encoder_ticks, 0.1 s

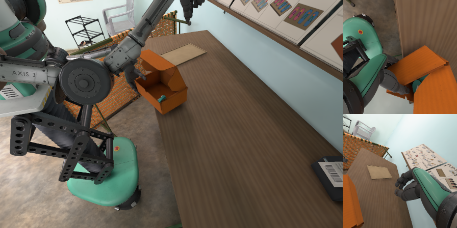R joints 68 10 -27 69 70 -79 -35, 610 1 1194, 15 31 -94, 35 87 35, 6, tips 15 36 125, 24 57 125, 6 57 125, -10 41 66, -21 39 60. L joints -9 15 -6 113 46 -73 129, 413 99 867, 48 -85 -21, 12 -18 98, 81, tips 14 0 125, 20 -100 126, 4 -91 126, -13 -92 122, -28 -94 108. Torso joints 344. Base. Camera 410 -581 1369, 13 65 -75, 97 -25 -4
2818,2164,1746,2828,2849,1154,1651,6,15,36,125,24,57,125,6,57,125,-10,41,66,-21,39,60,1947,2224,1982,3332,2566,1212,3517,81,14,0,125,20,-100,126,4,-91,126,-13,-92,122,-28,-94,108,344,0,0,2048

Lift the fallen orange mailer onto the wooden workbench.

2818,2165,1746,2829,2849,1154,1652,5,15,36,125,25,57,125,6,57,125,-10,41,66,-22,39,60,1943,2212,1972,3300,2564,1250,3490,65,13,-28,126,20,-81,129,5,-78,125,-12,-85,122,-28,-94,108,344,0,0,2048
